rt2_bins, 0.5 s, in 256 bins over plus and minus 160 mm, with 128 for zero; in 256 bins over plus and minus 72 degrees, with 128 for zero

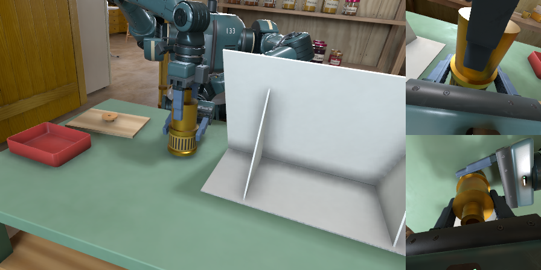R 536 -124 116, 0 -1 -100, -86 51 0, 62. L 543 -129 60, 90 -36 -25, -37 -93 0, 74. Base. Camera 1154 -183 364, -88 15 -45, 13 99 9

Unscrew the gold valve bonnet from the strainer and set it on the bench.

0 117 127 121 128 128 128 132 115 127 121 128 128 128 109 128 128 128
